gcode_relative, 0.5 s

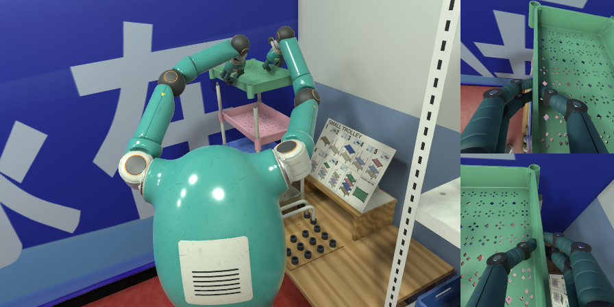R 733 -242 1262, 67 21 -71, 40 -91 10, 0, tips 0 -7 144, 12 12 145, -12 6 146. L 609 -61 1264, 66 21 -72, 40 -91 11, 0, tips 0 6 144, 12 -11 144, -12 -8 145. Base. Camera -795 -109 1660, 88 6 -48, 1 -99 -10

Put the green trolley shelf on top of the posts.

T1 G91 G1 X4.7 Y-12.1 Z-33.2 A0.0 B-0.4 C-0.1 S0.0
T2 G91 G1 X6.4 Y-11.9 Z-33.4 A0.0 B0.0 C-0.2 S0.0
